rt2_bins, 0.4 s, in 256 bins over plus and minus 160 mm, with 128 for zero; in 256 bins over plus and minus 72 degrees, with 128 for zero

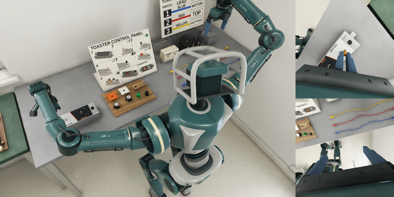R 336 -344 431, 0 0 -100, 0 -100 0, 110. L 445 557 138, 1 0 -100, 88 47 1, 9. Base. Camera -277 458 1016, 52 -34 -78, -51 -86 4

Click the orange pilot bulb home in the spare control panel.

0 128 128 128 128 128 128 0 125 152 114 128 128 134 255 128 128 128
